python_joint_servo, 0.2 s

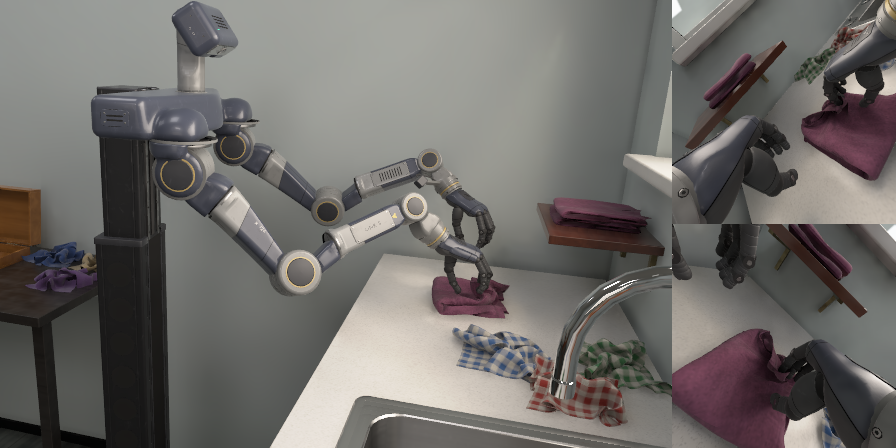R joints -5 52 -30 63 -1 -67 32, 690 -26 965, 20 0 -98, 98 2 20, 31, tips 15 24 124, 21 70 125, 4 70 125, -12 70 121, -27 72 110. L joints 8 62 -11 52 36 -73 -33, 716 144 1024, 14 -10 -99, -80 57 -17, 31, tips 15 -24 124, 21 -70 125, 4 -70 125, -12 -70 122, -28 -73 109. Torso joints 612. Base. Camera 456 -1341 1442, -6 97 -25, 100 7 5
right.servo_j([-0.080, 0.900, -0.525, 1.103, -0.014, -1.169, 0.564])
right.gripper.move(0.031)
right.move_thumb(0.015, 0.024, 0.124)
right.move_index(0.021, 0.070, 0.125)
right.move_middle(0.004, 0.070, 0.125)
right.move_ring(-0.012, 0.070, 0.121)
right.move_little(-0.027, 0.072, 0.110)
left.servo_j([0.143, 1.080, -0.195, 0.912, 0.625, -1.277, -0.568])
left.gripper.move(0.031)
left.move_thumb(0.015, -0.024, 0.124)
left.move_index(0.021, -0.070, 0.125)
left.move_middle(0.004, -0.070, 0.125)
left.move_ring(-0.012, -0.070, 0.122)
left.move_little(-0.028, -0.073, 0.109)
torso.move(0.612)
base.move(0.000, 0.000, 0.000)

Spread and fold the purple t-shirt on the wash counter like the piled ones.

right.servo_j([-0.081, 0.871, -0.531, 1.082, -0.057, -1.107, 0.604])
right.move_little(-0.027, 0.073, 0.110)
left.move_thumb(0.015, -0.023, 0.124)
left.move_little(-0.027, -0.072, 0.109)
